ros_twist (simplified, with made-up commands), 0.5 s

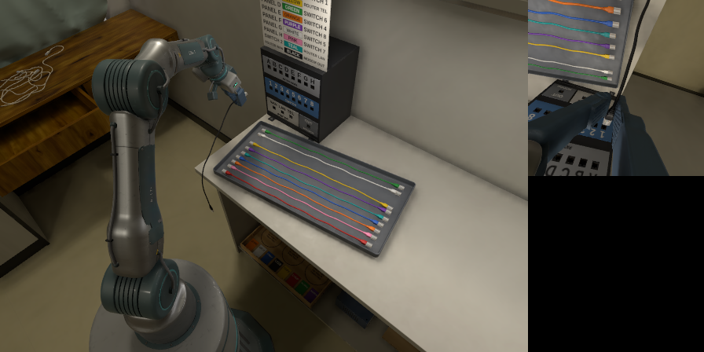R 624 349 958, 38 2 -92, -3 100 0, 10. Base. Camera 61 -424 1681, 40 50 -77, 70 -71 -9

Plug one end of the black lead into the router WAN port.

twist: {linear: {x: 0.116, y: 0.006, z: -0.188}, angular: {x: 0.00, y: 0.07, z: -0.01}}
gripper: {position: 0.000}
cmd_vel: {linear: {x: 0.000, y: 0.000}, angular: {z: 0.000}}
